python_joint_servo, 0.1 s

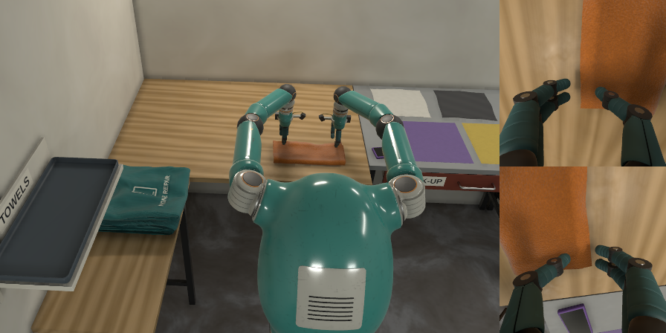R joints 119 32 -97 39 106 -76 32, 703 -111 844, 11 -1 -99, 99 0 11, 36, tips 0 -27 145, 12 26 147, -12 26 146. L joints 116 32 -85 39 96 -79 32, 708 110 847, 13 0 -99, -99 0 -13, 37, tips 0 27 146, 12 -26 146, -12 -27 147. Torso joints 386. Base. Camera -1006 182 2074, 77 3 -63, 5 -100 0
right.servo_j([2.081, 0.551, -1.687, 0.687, 1.857, -1.329, 0.557])
right.gripper.move(0.036)
right.move_thumb(0.000, -0.027, 0.145)
right.move_index(0.012, 0.026, 0.147)
right.move_middle(-0.012, 0.026, 0.146)
left.servo_j([2.023, 0.553, -1.487, 0.680, 1.673, -1.383, 0.561])
left.gripper.move(0.037)
left.move_thumb(0.000, 0.027, 0.146)
left.move_index(0.012, -0.026, 0.146)
left.move_middle(-0.012, -0.027, 0.147)
torso.move(0.386)
base.move(0.000, 0.000, 0.000)

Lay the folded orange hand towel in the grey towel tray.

right.servo_j([2.084, 0.560, -1.687, 0.706, 1.855, -1.327, 0.568])
right.move_thumb(0.000, -0.028, 0.145)
right.move_index(0.012, 0.027, 0.147)
right.move_middle(-0.012, 0.027, 0.146)
left.servo_j([2.024, 0.555, -1.486, 0.686, 1.675, -1.391, 0.564])
left.move_thumb(0.000, 0.028, 0.145)
left.move_index(0.012, -0.027, 0.147)
left.move_middle(-0.012, -0.026, 0.147)
